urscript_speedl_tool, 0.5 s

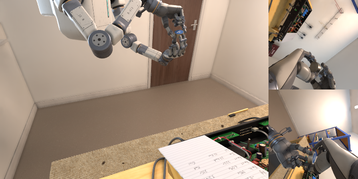R 196 134 715, 45 82 -36, 83 -24 50, 33, tips 15 13 124, 15 78 125, 7 44 66, -10 42 58, -22 41 52. L 198 147 712, -11 -95 -29, -30 -25 92, 31, tips 10 -23 124, 24 -69 125, 7 -70 125, -10 -43 56, -22 -42 50. Camera 533, -1 51 86, 100 1 0

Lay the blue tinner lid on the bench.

speedl(in_tool([-0.007, -0.001, -0.007, 0.00, 0.00, 0.00]), a=5) # right
rq_move(172) # right
set_thumb([-0.001, 0.005, 0.001]) # right
set_index([0.000, -0.003, 0.000]) # right
set_middle([-0.002, -0.001, 0.008]) # right
set_ring([0.000, -0.006, 0.010]) # right
set_little([0.000, 0.001, 0.012]) # right
speedl(in_tool([0.000, 0.000, 0.000, 0.00, 0.00, 0.00]), a=5) # left
rq_move(212) # left
set_thumb([0.004, 0.000, -0.001]) # left
set_index([0.000, 0.000, 0.000]) # left
set_middle([0.001, -0.002, 0.000]) # left
set_ring([0.000, 0.000, 0.000]) # left
set_little([0.000, 0.000, 0.000]) # left
